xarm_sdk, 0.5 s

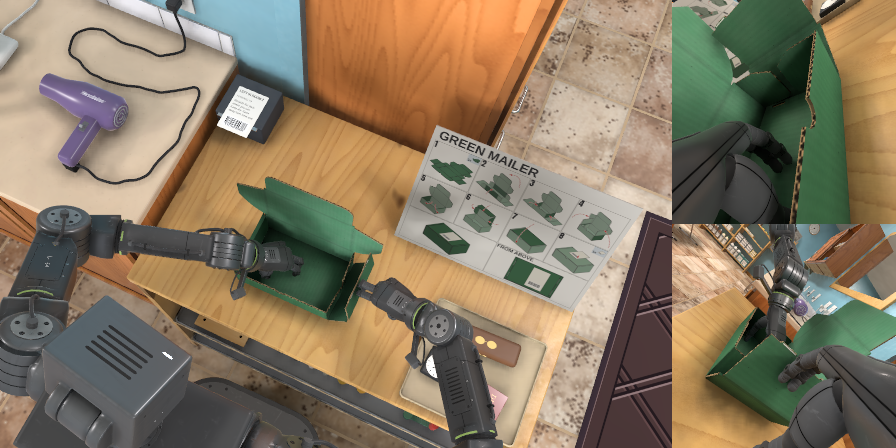R 438 -207 888, 15 28 -95, 18 94 30, 62, tips 13 2 105, 20 77 106, 5 76 105, -8 34 56, -17 33 50. L 436 11 795, 0 0 -100, -60 80 0, 46, tips 13 -10 105, 20 -69 106, 5 -69 105, -8 -34 55, -18 -33 50. Base. Camera 86 -252 2230, 33 13 -94, 41 -91 2
right.set_servo_cartesian([437.5, -207.4, 888.0, 162.2, 5.3, 167.7])
right.set_gripper_position(649)
right.move_thumb(12.5, 2.0, 104.6)
right.move_index(20.1, 76.6, 105.7)
right.move_middle(5.4, 75.8, 105.1)
right.move_ring(-8.1, 33.8, 55.5)
right.move_little(-17.5, 32.6, 50.2)
left.set_servo_cartesian([435.7, 11.2, 795.0, -179.7, 0.1, -143.3])
left.set_gripper_position(486)
left.move_thumb(12.5, -10.0, 104.7)
left.move_index(20.1, -68.7, 105.8)
left.move_middle(5.3, -68.7, 105.4)
left.move_ring(-8.2, -33.8, 55.5)
left.move_little(-17.7, -33.2, 49.7)
base.move(0.0, 0.0, 0.0)

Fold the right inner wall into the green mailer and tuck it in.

right.set_servo_cartesian([438.7, -121.6, 874.4, 159.0, 5.1, 167.9])
right.set_gripper_position(659)
right.move_thumb(12.7, 2.3, 104.6)
right.move_index(20.1, 76.8, 105.7)
right.move_middle(5.5, 77.1, 105.1)
right.move_ring(-8.2, 33.9, 56.2)
right.move_little(-17.3, 32.6, 50.3)
left.set_servo_cartesian([434.5, 13.0, 784.2, -180.4, 0.0, -143.3])
left.set_gripper_position(508)
left.move_thumb(14.5, -10.9, 104.4)
left.move_index(19.1, -67.6, 105.8)
left.move_middle(5.4, -74.1, 106.1)
left.move_ring(-8.2, -33.9, 55.8)
left.move_little(-17.5, -33.2, 49.8)
